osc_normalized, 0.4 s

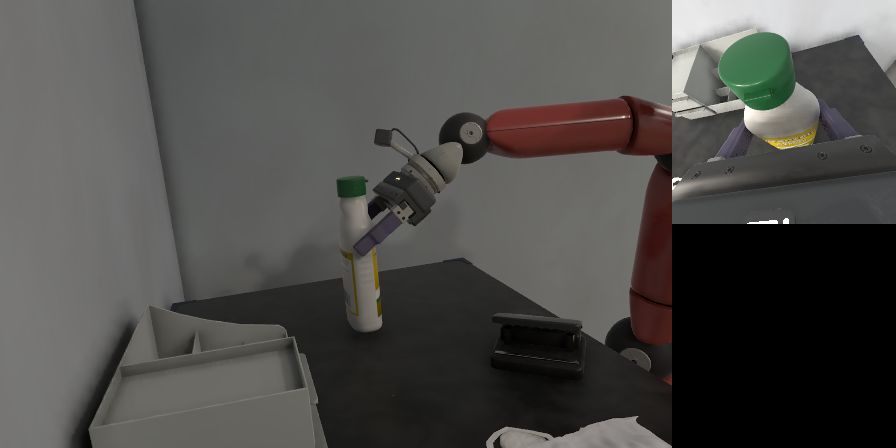R 512 233 151, 72 37 -58, 45 -89 -1, 83. Camera 330 961 348, 27 -94 -22, -96 -26 -10

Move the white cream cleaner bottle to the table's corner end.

[-0.010, -0.001, 0.060, 0.000, 0.000, 0.000, -0.35]
